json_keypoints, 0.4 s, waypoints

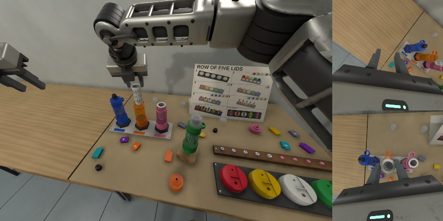R 530 74 1071, 50 0 -87, 0 -100 0, 39. L 459 365 1112, 49 9 -87, 18 -98 0, 39. Base. Head -5 40. Camera 125 -8 1267, 76 -7 -64, -9 -100 0
{"right": {"points": [470.2, 73.8, 1175.1, 530.1, 103.5, 1071.1, 530.1, 44.1, 1071.1]}, "left": {"points": [400.1, 354.0, 1216.1, 464.6, 335.7, 1112.3, 454.1, 393.4, 1112.2]}, "base": [0.0, 0.0, 0.000], "head": [-0.094, 0.698]}

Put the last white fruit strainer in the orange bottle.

{"right": {"points": [489.0, 80.8, 1173.1, 548.9, 107.5, 1069.2, 548.9, 53.9, 1069.2]}, "left": {"points": [399.8, 354.3, 1216.0, 464.3, 336.0, 1112.2, 453.8, 393.7, 1112.1]}}
